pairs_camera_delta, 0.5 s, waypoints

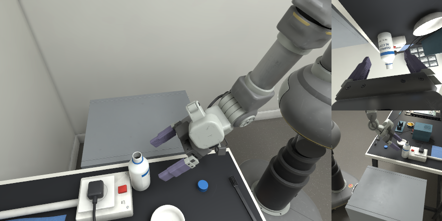R -13 120 530, -80 56 23, 24 64 -73, 94. Camera 542, 1 -75 -67

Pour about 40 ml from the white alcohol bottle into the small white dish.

position x=-40 y=+29 z=+12 rotation rx=+0.2 ry=+0.4 rz=+0.0 grip=-22
